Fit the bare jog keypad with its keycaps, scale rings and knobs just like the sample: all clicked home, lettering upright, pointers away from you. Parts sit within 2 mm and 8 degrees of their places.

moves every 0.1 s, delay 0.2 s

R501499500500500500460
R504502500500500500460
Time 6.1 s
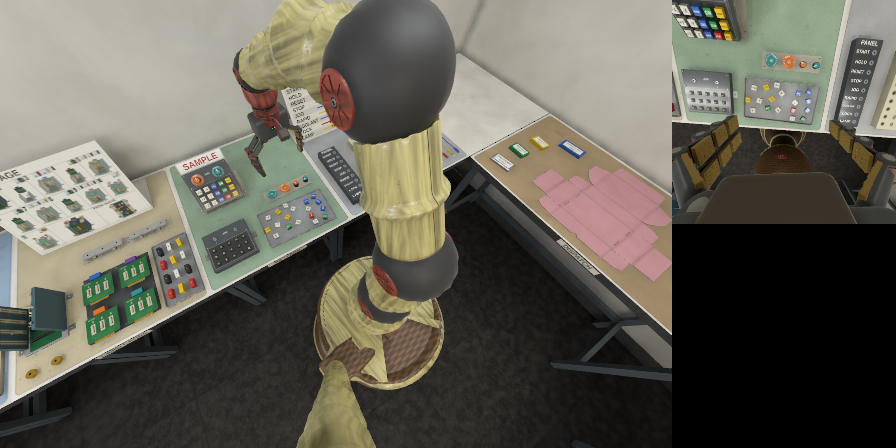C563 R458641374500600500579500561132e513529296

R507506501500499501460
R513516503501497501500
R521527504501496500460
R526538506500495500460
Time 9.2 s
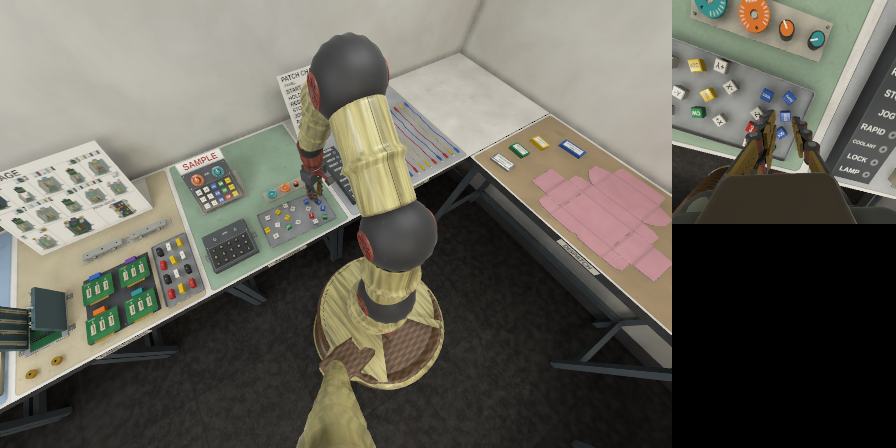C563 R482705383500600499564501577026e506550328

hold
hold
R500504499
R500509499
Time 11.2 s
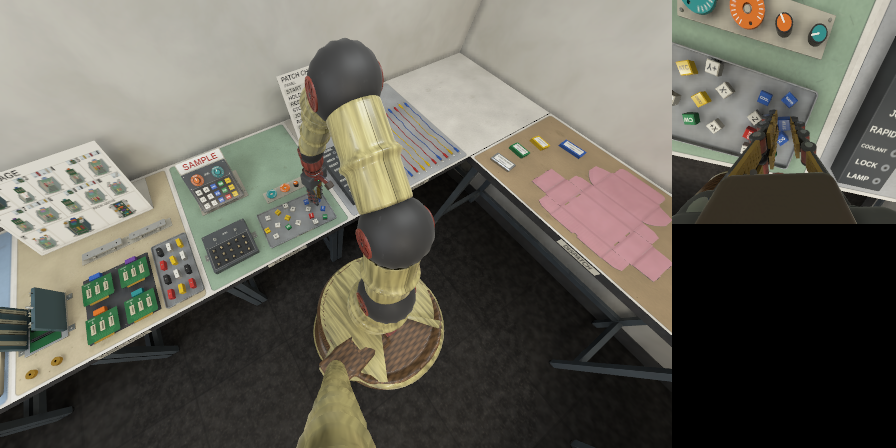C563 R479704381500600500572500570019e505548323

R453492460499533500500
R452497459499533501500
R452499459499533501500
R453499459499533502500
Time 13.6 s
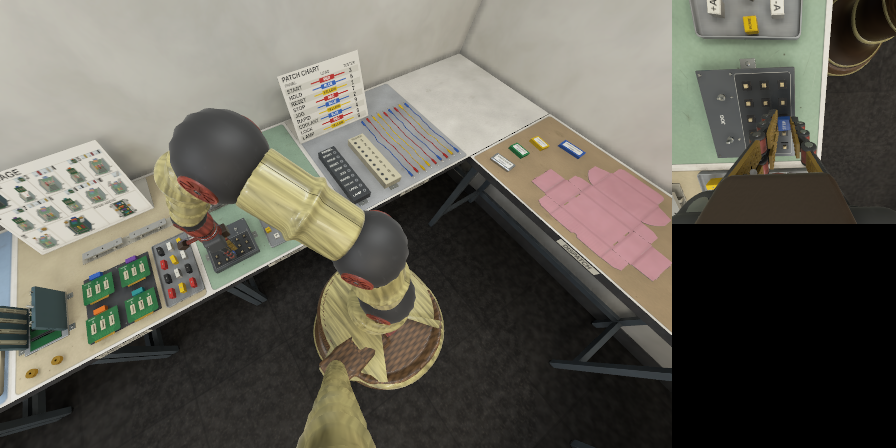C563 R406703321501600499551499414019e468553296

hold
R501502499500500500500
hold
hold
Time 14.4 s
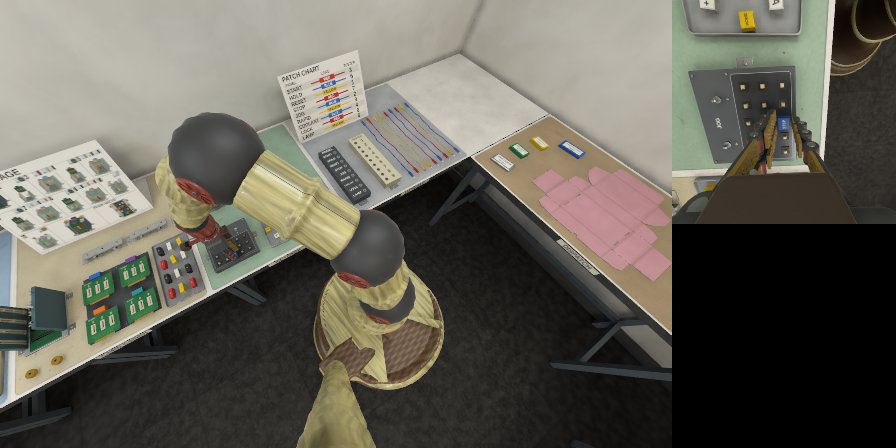C563 R406705321501600499551499414024e468553296

hold
hold
R501499500500500500476
hold
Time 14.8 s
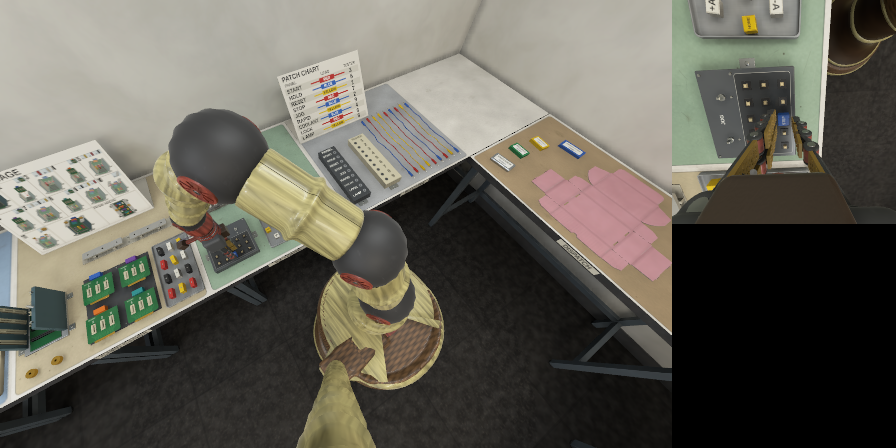C563 R406702320501600499551499414024e469552296

hold
hold
hold
hold
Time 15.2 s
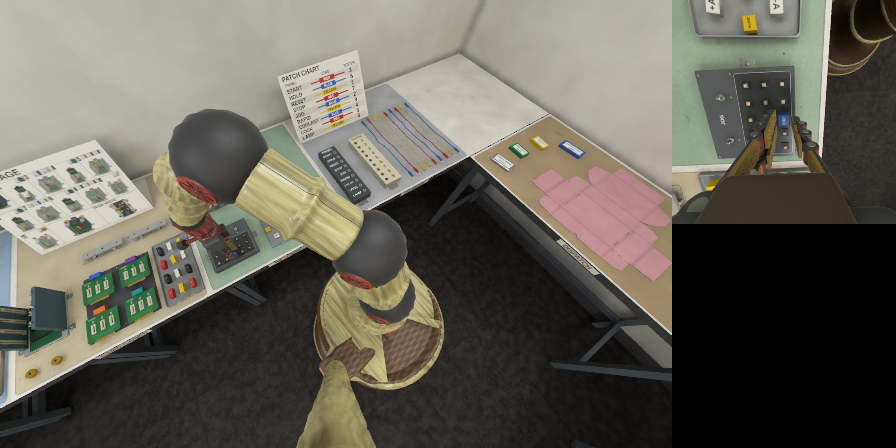C563 R406702320501600499551499414021e469552296

hold
hold
R501499500
R501504500
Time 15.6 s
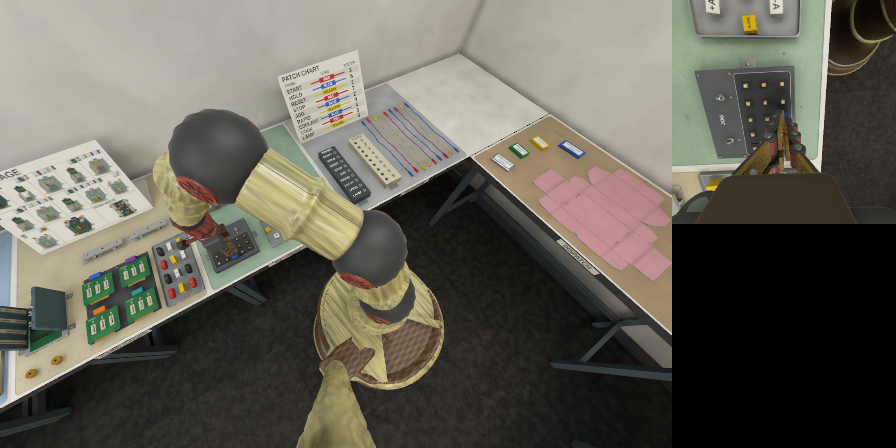C563 R406702320501600499551499414000e469552296

R502511500
R502515500
R502516499
R502517499
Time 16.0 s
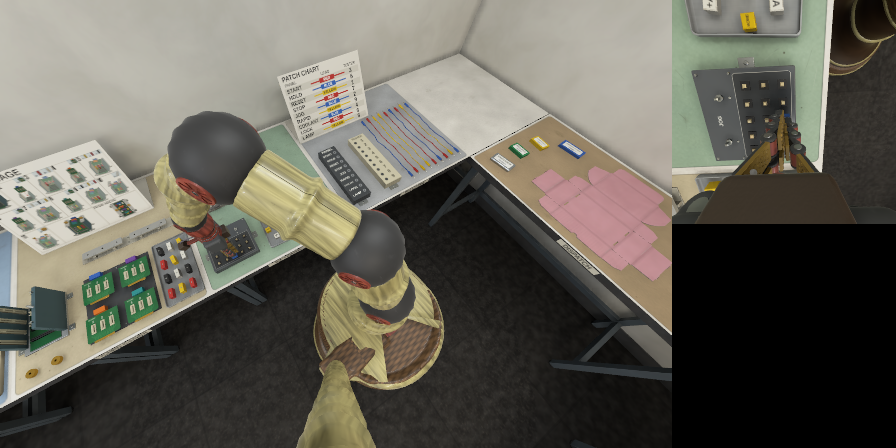C563 R406704321501600499551499414000e467554297

hold
hold
R502503500
R505490502500500500520
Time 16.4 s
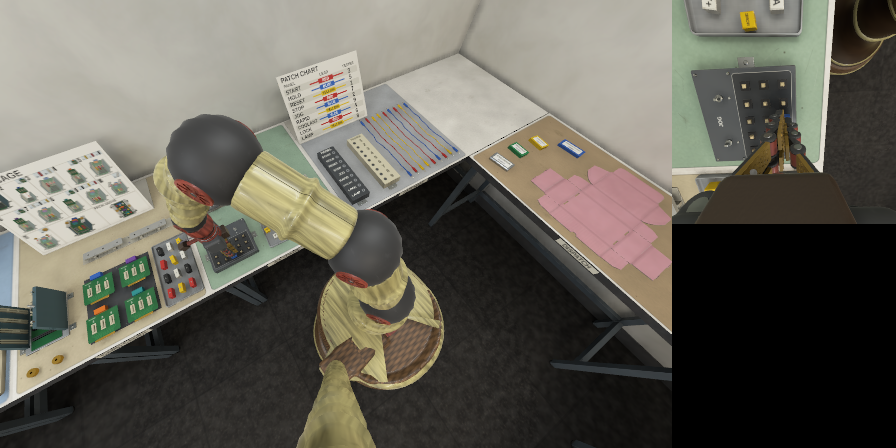C563 R403704321501600500551500414000e464555298

R514485512500499500500
R525483523
R534489531500498501500
R536494536500498500500
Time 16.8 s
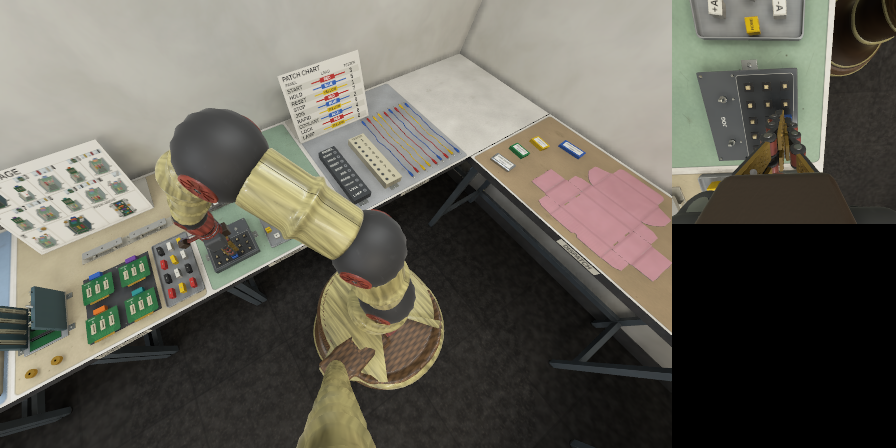C563 R410701324501600500552499414000e473550298

R537499538500498499500
R534503538501498499500
R531509532501498500500
R525514525501498500500
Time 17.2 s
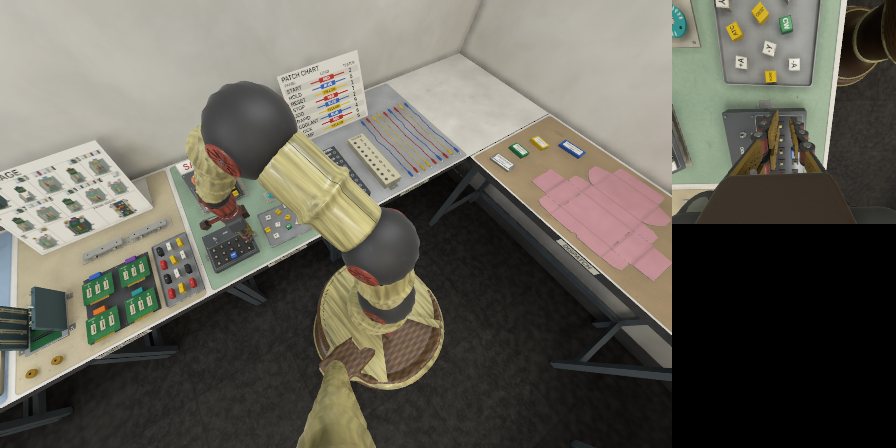C563 R423700340500600499554499416025e480549305

R515514514
R505511506
R502506500
hold
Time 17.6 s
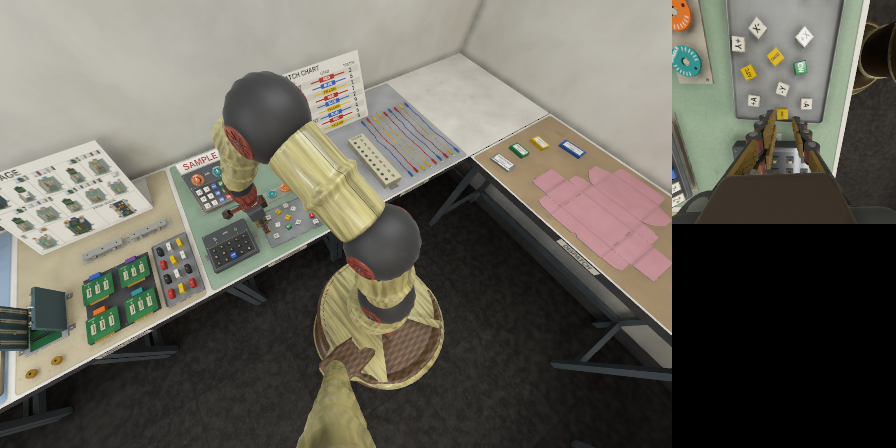C563 R432705348500600499556499417026e480552310

R502499500500500500500
hold
hold
R501503501
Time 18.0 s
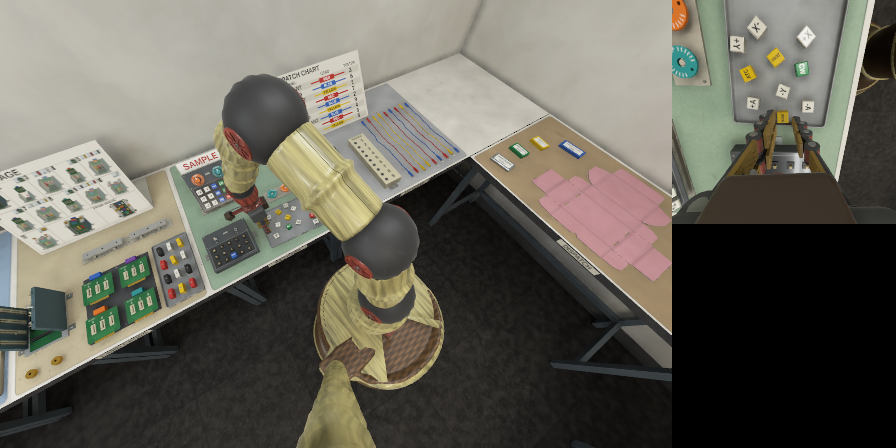C563 R432707349501600500556499417026e480552311

R501508502
R502509501
R502507500500500500489
hold
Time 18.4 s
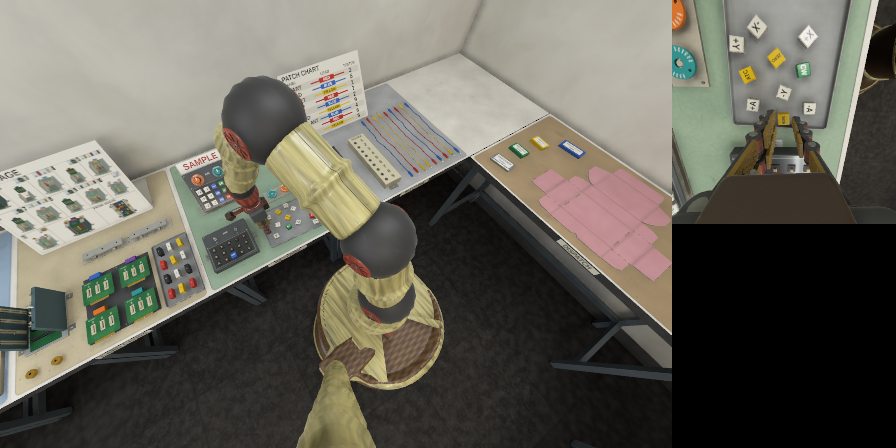C563 R432710349501600499556499417026e478554313

hold
hold
R501501500
hold
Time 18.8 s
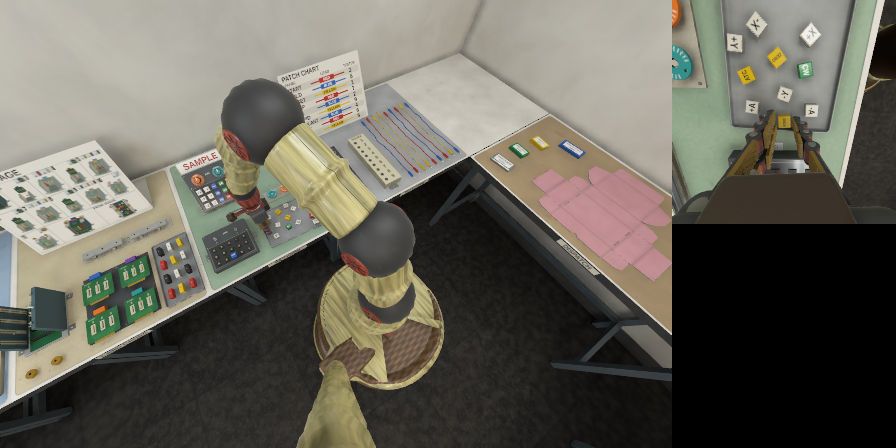C563 R432711349500600500556500417025e478554313

hold
hold
R502499499500500500494
R502492499
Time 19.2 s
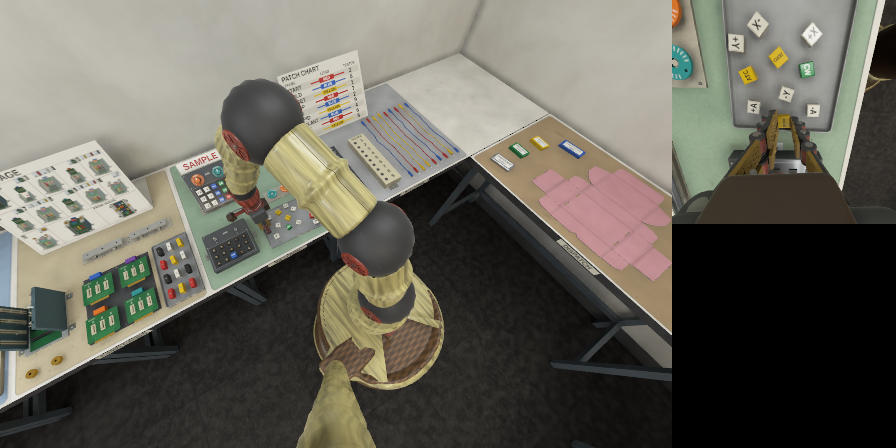C563 R432711350501600500556499417019e478555313

R499482498
R487469494500501500500
R474464488500502500500
R459475482500503500500
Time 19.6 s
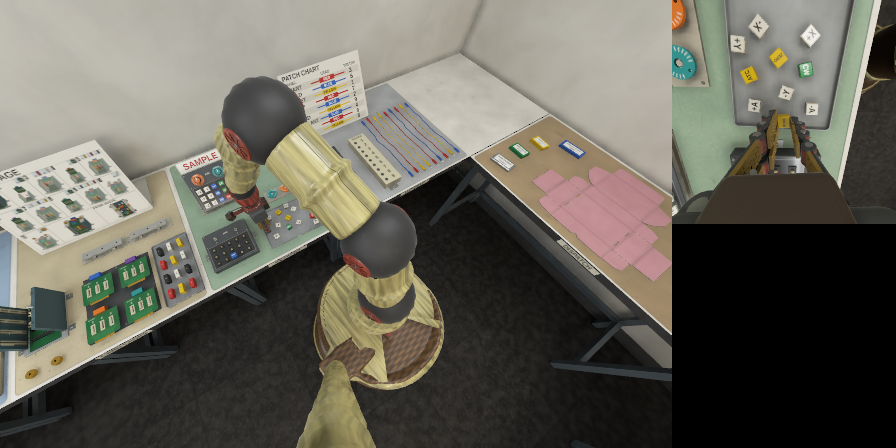C563 R431706349501600500555499417019e480551309

R452493480
R464506486499501500500
R482509493499501501500
R496505498
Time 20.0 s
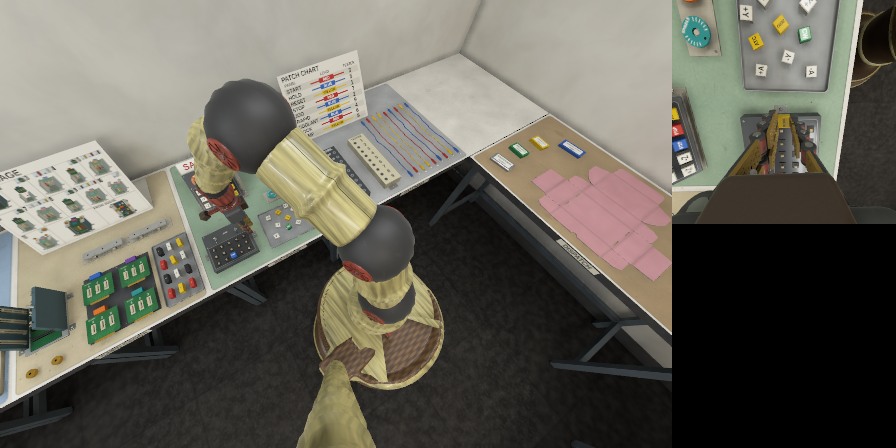C563 R413699342502600500553499415019e472552306

R502500499
hold
hold
R500501500
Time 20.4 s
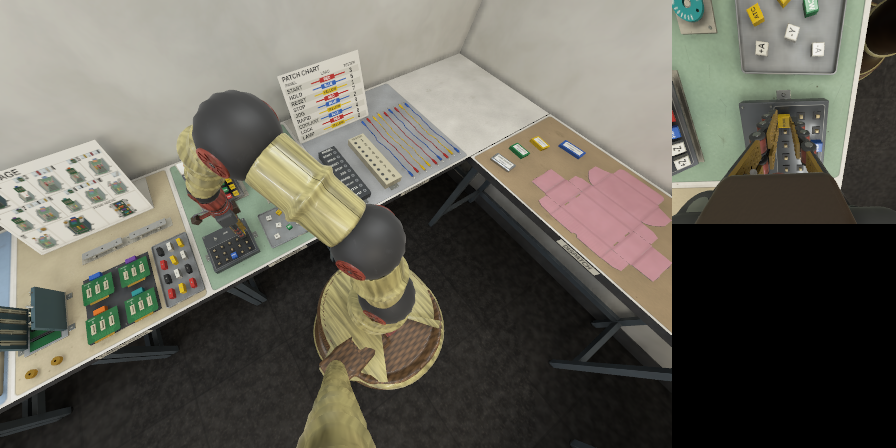C563 R411701341500600499552499415019e472553305

R500504500500501500500
R501506500
R502506499500501500510
R502503499500500500505
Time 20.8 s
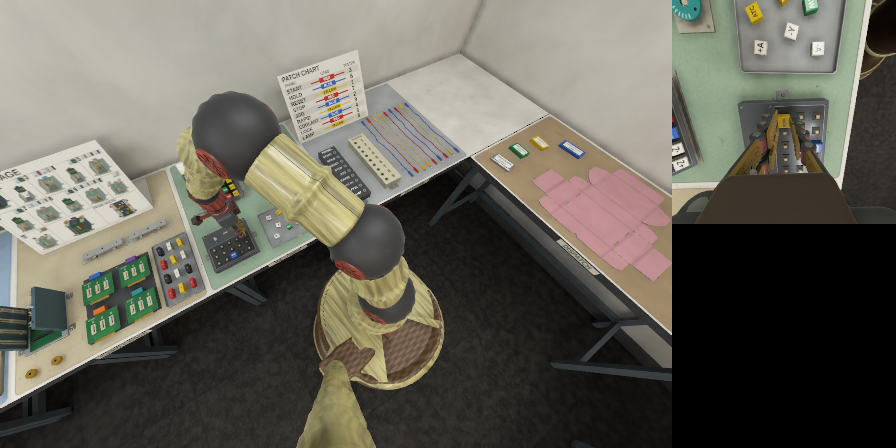C563 R411703341501600499551499414019e471555306

hold
hold
hold
hold
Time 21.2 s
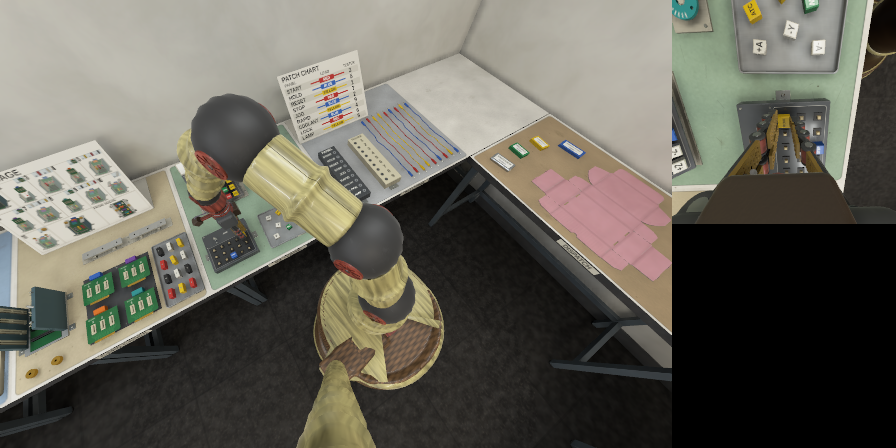C563 R410704341501600500551499414021e470555306

hold
R503492500
R502489500
R501491500500500500476
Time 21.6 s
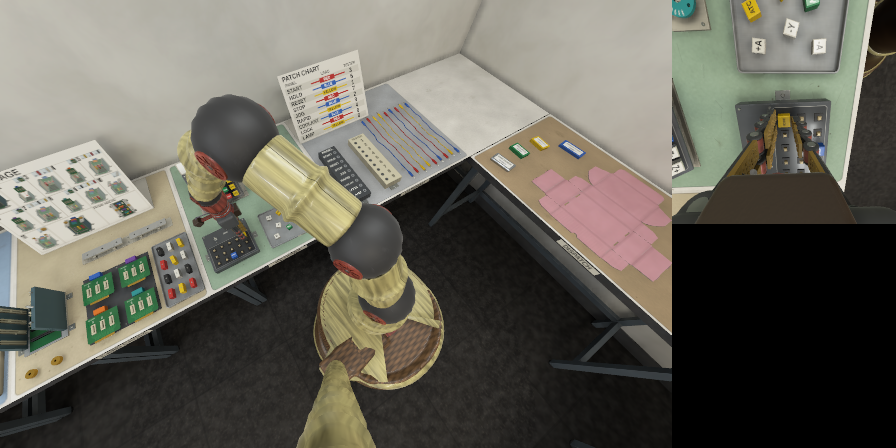C563 R411704340501600499551499414024e471555306

hold
hold
hold
hold
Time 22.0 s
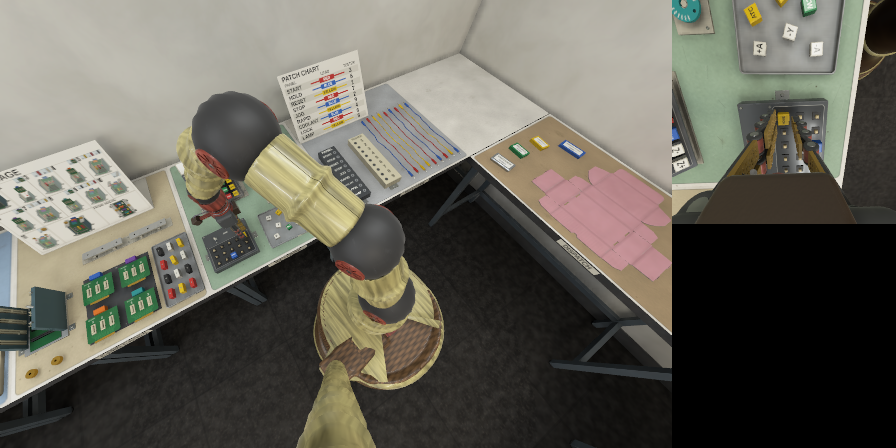C563 R411702341501600499551499414022e471554306

hold
hold
hold
R501502500
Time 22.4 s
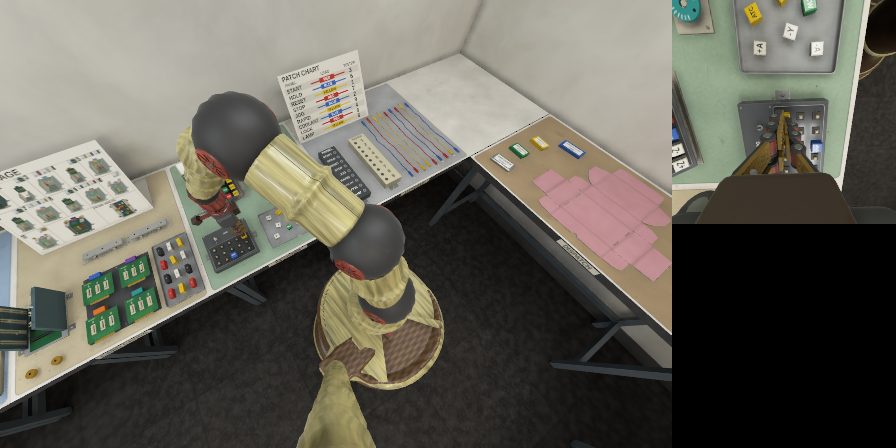C563 R411702341501600499551499414000e471554306

R501508500
R502513500
R502515500
R502516500
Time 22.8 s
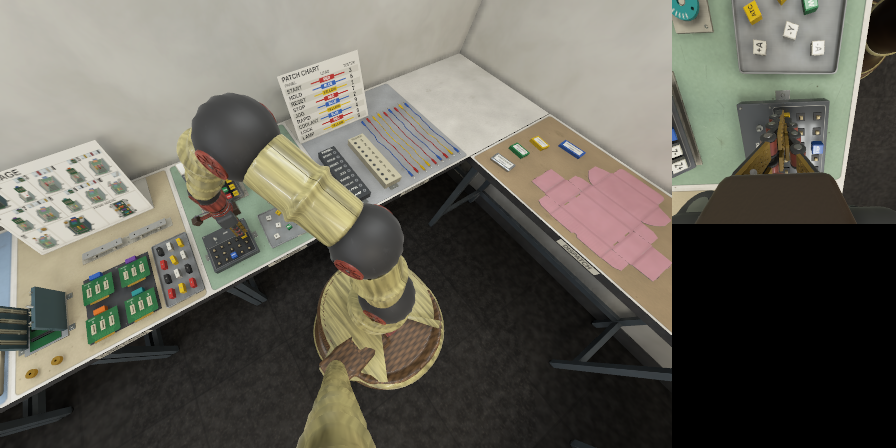C563 R411704341501600499551499414000e470555306

hold
hold
R503502500
R505490503500501500520
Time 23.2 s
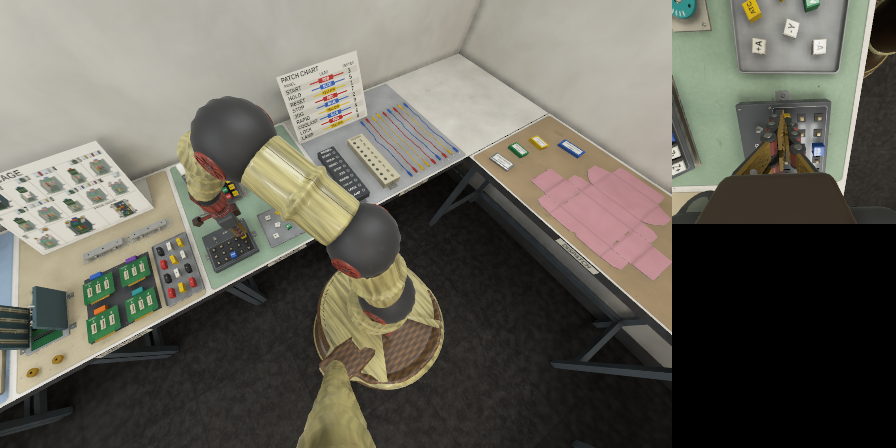C563 R409704342501600500551499414000e467557308

R515484513
R527483523500502501500
R537489530500503500500
R539494536500503500500
